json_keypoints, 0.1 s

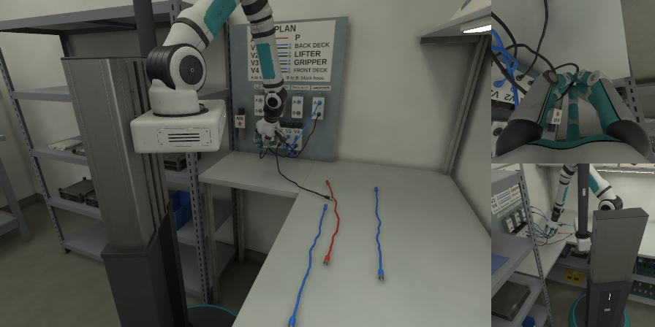R 313 427 160, -16 44 -89, -91 29 30, 11, tips 0 -12 147, 12 -4 147, 8 11 147, -8 12 148, -14 -6 148. Base. Camera 224 -713 530, 1 93 -37, 100 -2 -2
{"arm": {"points": [331.6, 374.2, 265.9, 327.0, 422.2, 154.9, 298.8, 431.1, 164.3], "thumb": [0.0, -12.5, 147.0], "index": [12.5, -3.8, 147.1], "middle": [7.7, 10.8, 146.8], "ring": [-8.4, 12.1, 147.6], "little": [-13.6, -5.8, 147.6]}, "base": [0.0, 0.0, 0.000]}

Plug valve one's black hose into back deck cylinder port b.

{"arm": {"points": [322.6, 379.4, 270.3, 321.8, 425.3, 158.5, 294.2, 430.3, 164.4], "index": [12.1, -3.7, 146.9], "middle": [7.7, 10.5, 146.6], "ring": [-8.2, 8.8, 146.2], "little": [-11.7, -1.5, 145.7]}, "base": [0.1, 0.2, 0.000]}
